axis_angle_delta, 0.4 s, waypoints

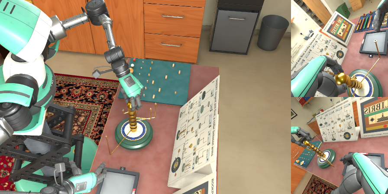R 295 -337 923, -8 88 -48, 96 -5 -27, 96, tips 15 -12 123, 21 106 124, 4 106 125, -13 107 122, -28 104 102. L 468 -100 970, 1 1 -100, -58 82 0, 28, tips 15 -23 124, 24 -65 125, 6 -68 125, -10 -43 56, -22 -41 51. Base. Camera 492 -870 1869, 3 67 -74, 100 -7 -2

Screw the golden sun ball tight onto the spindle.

right position: 0.1 0.1 0.0; thumb: 0.0 0.0 0.0; index: 0.0 0.0 0.0; ring: 0.0 0.0 0.0
left position: 0.1 0.0 0.0; rotation: 0.01 0.00 -1.00 30.5; gripper: 1.3; thumb: -0.1 -1.4 -0.3; index: 0.0 0.7 -0.2; middle: 0.0 0.7 -0.2; ring: 0.0 0.0 0.0; little: 0.0 0.0 0.0
base: 0.0 0.0 0.0
